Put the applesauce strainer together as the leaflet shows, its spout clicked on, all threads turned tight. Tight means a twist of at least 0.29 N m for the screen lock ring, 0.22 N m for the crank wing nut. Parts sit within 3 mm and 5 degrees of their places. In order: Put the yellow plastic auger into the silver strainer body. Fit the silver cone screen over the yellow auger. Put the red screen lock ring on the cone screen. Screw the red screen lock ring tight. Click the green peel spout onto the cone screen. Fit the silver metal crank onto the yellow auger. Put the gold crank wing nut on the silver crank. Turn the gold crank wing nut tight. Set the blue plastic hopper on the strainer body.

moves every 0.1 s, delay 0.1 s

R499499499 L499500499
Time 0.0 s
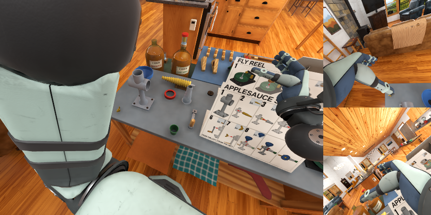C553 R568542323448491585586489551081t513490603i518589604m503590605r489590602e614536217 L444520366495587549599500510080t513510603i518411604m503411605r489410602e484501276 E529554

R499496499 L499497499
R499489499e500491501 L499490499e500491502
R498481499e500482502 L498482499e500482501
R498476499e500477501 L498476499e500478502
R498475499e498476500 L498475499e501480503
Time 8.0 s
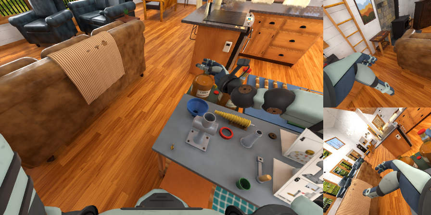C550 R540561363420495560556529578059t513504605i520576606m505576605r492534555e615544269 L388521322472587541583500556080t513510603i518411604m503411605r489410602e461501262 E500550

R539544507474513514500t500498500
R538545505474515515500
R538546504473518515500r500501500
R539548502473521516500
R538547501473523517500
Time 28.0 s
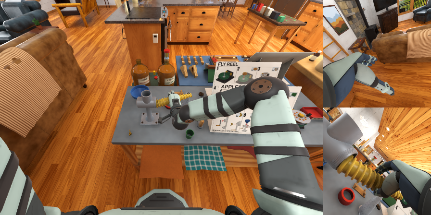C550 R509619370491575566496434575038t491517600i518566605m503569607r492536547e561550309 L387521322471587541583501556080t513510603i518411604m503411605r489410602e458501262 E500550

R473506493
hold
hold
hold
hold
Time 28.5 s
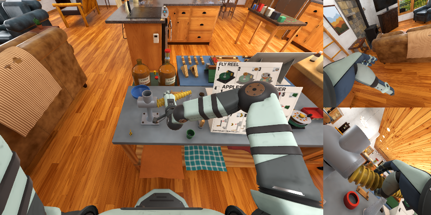C550 R504619369490575565496434575036t490518599i519564605m504569606r492536547e560553310 L387521322471587541583501556080t513510603i518411604m503411605r489410602e458501262 E500550

R486506494
R489505495498498501500
R491503496499499501500
R494502497
R496501497500499500500
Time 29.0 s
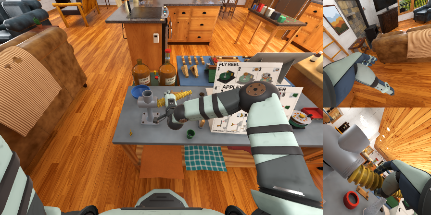C550 R505619369491575565497434575036t490518600i519564605m505569607r492536547e562553310 L387521322472587541583501556080t513510603i518411604m503411605r489410602e459501262 E500550

R498500497
R499500497
R499499498500499501500t520533491
R499499498
R500499498
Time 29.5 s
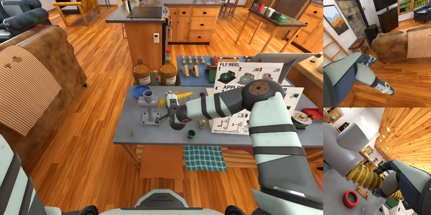C550 R508619369490575565496434575037t495515601i520563605m506567607r492536547e563551309 L388521322472587541583500556080t513510603i518411604m503411605r489410602e461501262 E500550

Rt511536490i498484497m499480493
Rt508537489
Rt507538488
hold
hold
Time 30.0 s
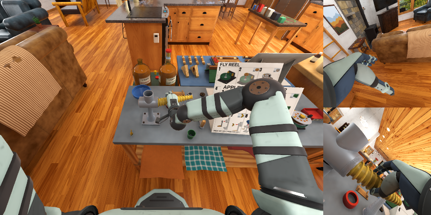C550 R508619369490575565496434575039t498513602i521563605m505566606r492536547e564550309 L388521322472587541583500556080t513510603i518411604m503411605r489410602e461501261 E500550

Rt510537489
R499500497500502500500
R499500496500505501500
R500501496500507502500
R500502495500508503500
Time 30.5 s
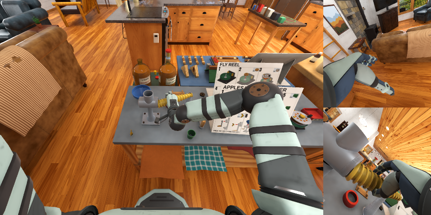C550 R508619368491575566499434575037t493514601i521562605m506566607r492536547e566555309 L388521322472587541583500556080t513510603i518411604m503411605r489410602e461501262 E500550

R499502494500509503500
R498502494500509503500
R497501495500507502500
R495500496500504501500
R492500497
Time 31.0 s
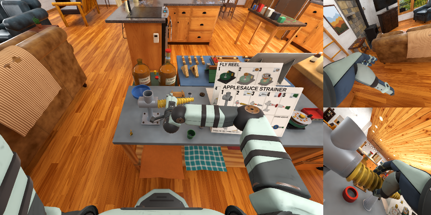C550 R508620367497575566515435574036t492515600i520562605m506566607r492536547e570579309 L388521322472587541583500556080t513510603i518411604m503411605r489410602e461501261 E500550

R490500497t515534491
R490500497
hold
hold
hold
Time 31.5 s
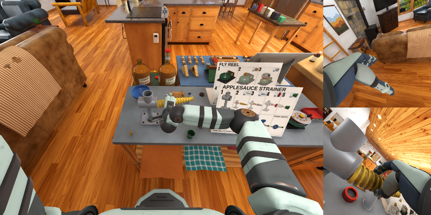C550 R506620367499574567517434573035t489516599i520562605m505567607r492536547e568582309 L388521322472587541583501556080t513510603i518411604m503411605r489410602e460501262 E500550

R495500497500499500500
R498500498500500500500
R500499498
R501498499t518533492m499478492
R502497500
R502498500
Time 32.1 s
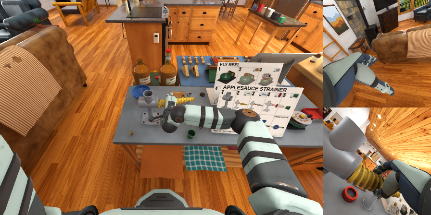C550 R508620368499574567517434573035t490516600i521561605m506566607r492536547e570581309 L388521322472587541583500556080t513510603i518411604m503411605r489410602e461501262 E500550

R503498499501500500500
R503497499
hold
hold
hold
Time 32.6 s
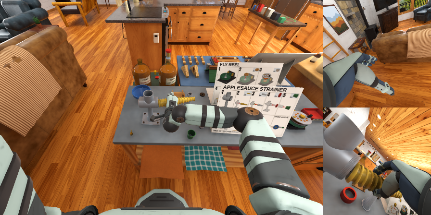C550 R509619368498574567517434573036t492515601i521561605m506566607r492536547e571579309 L388521322472587541583500556080t513510603i518411604m503411605r489410602e461501261 E500550

R500497499
R500495500
R500494500
R499494499
R498496498
